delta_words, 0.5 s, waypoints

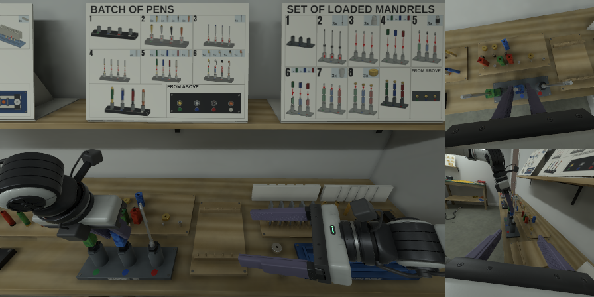R 60 367 259, -89 34 29, 31 0 95, 100. L -250 410 298, 0 93 38, 100 0 -1, 33. Base. Head 4 31. Camera 1367, 0 52 86, 100 0 0

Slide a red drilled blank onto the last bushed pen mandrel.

R right 0 L up 31 tipaway 0
